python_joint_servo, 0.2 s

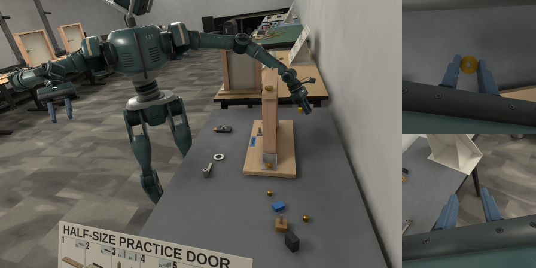R joints 66 76 -60 124 50 -59 50, 524 -309 1116, 81 7 -58, 9 -100 0, 38. L joints 49 75 -90 46 111 -26 3, 398 751 814, 39 30 -87, 62 -78 1, 28. Torso joints 448. Base. Camera 1360 -29 1378, -86 18 -48, 28 95 -14
right.servo_j([1.149, 1.331, -1.054, 2.169, 0.867, -1.021, 0.869])
right.gripper.move(0.038)
left.servo_j([0.863, 1.311, -1.573, 0.799, 1.944, -0.447, 0.059])
left.gripper.move(0.028)
torso.move(0.448)
base.move(0.000, 0.000, 0.000)

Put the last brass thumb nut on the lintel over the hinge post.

left.servo_j([0.869, 1.319, -1.572, 0.809, 1.936, -0.452, 0.064])
left.gripper.move(0.000)
